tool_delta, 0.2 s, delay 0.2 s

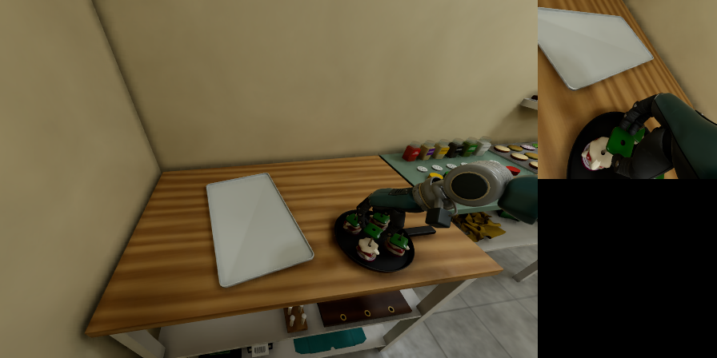R 263 405 326, 0 100 -1, -67 1 74, 33, tips 15 23 124, 24 71 125, 7 71 125, -10 41 58, -22 41 52. Base. Head -14 37. Camera 1373, 0 61 79, 100 0 0

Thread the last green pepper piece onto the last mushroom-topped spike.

R500497509500500500485t500507499i500497500m500497499r500500500l501499500 B500500500
